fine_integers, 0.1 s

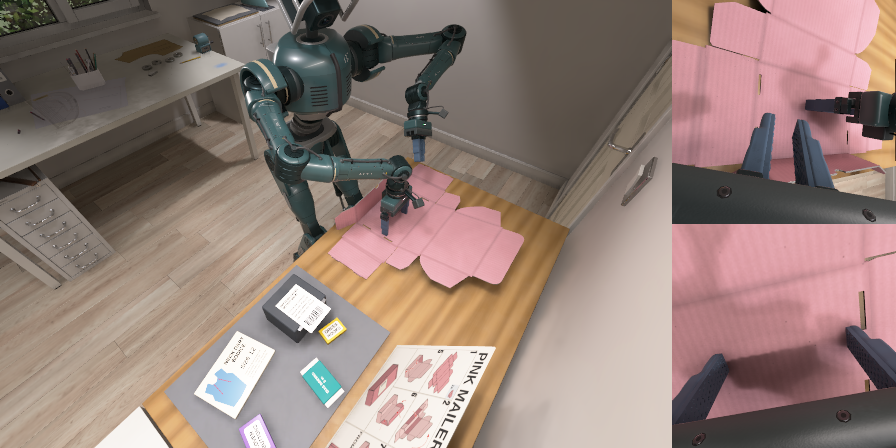R 507 -71 835, 9 2 -100, 17 -98 0, 110. L 430 116 949, 55 -39 -74, 0 -88 47, 18. Base. Camera 902 -661 1621, -50 42 -76, 66 75 -1
50721,-7119,83546,-31183,-2722,-1438,10956,43043,11596,94856,25560,1835,7603,1837,0,0,0

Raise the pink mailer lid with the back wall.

50522,-7236,81841,-31217,-2957,-1323,11000,45629,14338,94764,24022,2653,7367,5387,5,8,1
